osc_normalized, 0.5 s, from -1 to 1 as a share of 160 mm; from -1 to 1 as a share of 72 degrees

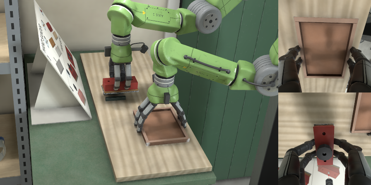R 544 -107 83, 0 0 -100, 0 100 0, 39, tips 18 -28 146, 18 27 146, -18 28 146, -18 -27 146. L 451 79 33, 0 0 -100, -100 0 0, 126, tips 19 74 146, 18 -71 147, -18 -71 147, -18 73 146. Base. Camera 849 1221 870, -23 -82 -52, -97 24 6

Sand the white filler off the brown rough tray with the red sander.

[0.106, -0.110, 0.411, -0.188, -0.412, 0.076, 0.62, 0.000, 0.000, 0.000, 0.000, 0.000, 0.000, 0.000, 0.000, 0.000, 0.000, 0.000, 0.000, 0.059, 0.190, 0.355, 0.001, -0.001, -0.033, -0.81, 0.000, 0.000, 0.000, 0.000, 0.000, 0.000, 0.000, 0.000, 0.000, 0.000, 0.000, 0.000, 0.000, 0.000, 0.000]
